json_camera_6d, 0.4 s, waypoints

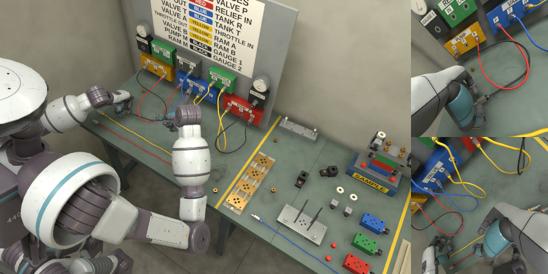R -186 -69 1413, -83 -8 55, 48 40 78, 15, tips 21 33 153, 23 83 155, 9 54 93. L -404 -132 1647, 0 57 82, -38 76 -52, 15, tips 24 -33 133, 26 -83 135, 9 -54 93. Base. Camera 2067, 2 -59 -80
{"right": {"position": [-0.186, -0.069, 1.413], "rotation": [0.280, -0.913, 0.298, 0.476, 0.401, 0.782], "gripper": 0.015, "thumb": [0.021, 0.033, 0.153], "index": [0.023, 0.083, 0.155], "middle": [0.009, 0.054, 0.093]}, "left": {"position": [-0.404, -0.132, 1.647], "rotation": [0.925, 0.312, -0.218, -0.380, 0.762, -0.523], "gripper": 0.015, "thumb": [0.024, -0.033, 0.133], "index": [0.026, -0.083, 0.135], "middle": [0.009, -0.054, 0.093]}, "base": [0.000, 0.000, 0.000]}

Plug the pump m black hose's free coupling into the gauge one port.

{"right": {"position": [-0.187, -0.069, 1.412], "rotation": [0.280, -0.913, 0.298, 0.477, 0.401, 0.782], "gripper": 0.015, "thumb": [0.022, 0.033, 0.153], "index": [0.023, 0.083, 0.155], "middle": [0.009, 0.054, 0.092]}, "left": {"position": [-0.404, -0.121, 1.662], "rotation": [0.925, 0.311, -0.218, -0.380, 0.763, -0.523], "gripper": 0.015, "thumb": [0.024, -0.033, 0.133], "index": [0.026, -0.083, 0.135], "middle": [0.009, -0.054, 0.094]}, "base": [0.000, 0.000, 0.000]}
